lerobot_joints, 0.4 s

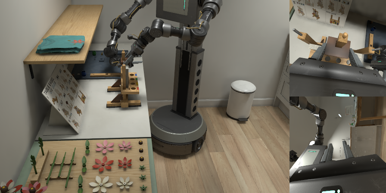R joints 44 25 -79 55 -56 77 -97, 421 -77 949, -31 93 22, 5 25 -97, 31. L joints 66 19 -63 83 -59 -30 -94, 667 33 1050, 47 -45 -76, -69 -72 0, 69. Torso joints 870. Base. Camera 1799 1170 1734, -65 -57 -51, -66 75 1
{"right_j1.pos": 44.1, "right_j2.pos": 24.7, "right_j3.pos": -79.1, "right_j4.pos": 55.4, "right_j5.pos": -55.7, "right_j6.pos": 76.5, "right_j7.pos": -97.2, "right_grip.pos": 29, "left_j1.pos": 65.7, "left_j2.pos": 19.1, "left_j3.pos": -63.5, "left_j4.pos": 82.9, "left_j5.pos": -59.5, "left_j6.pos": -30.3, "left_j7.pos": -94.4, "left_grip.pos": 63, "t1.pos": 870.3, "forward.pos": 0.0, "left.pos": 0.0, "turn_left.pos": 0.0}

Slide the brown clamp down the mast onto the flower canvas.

{"right_j1.pos": 44.2, "right_j2.pos": 24.7, "right_j3.pos": -79.2, "right_j4.pos": 55.3, "right_j5.pos": -55.6, "right_j6.pos": 76.6, "right_j7.pos": -97.2, "right_grip.pos": 29, "left_j1.pos": 65.7, "left_j2.pos": 19.1, "left_j3.pos": -63.5, "left_j4.pos": 82.9, "left_j5.pos": -59.6, "left_j6.pos": -30.3, "left_j7.pos": -94.3, "left_grip.pos": 75, "t1.pos": 870.4, "forward.pos": 0.0, "left.pos": 0.0, "turn_left.pos": 0.0}
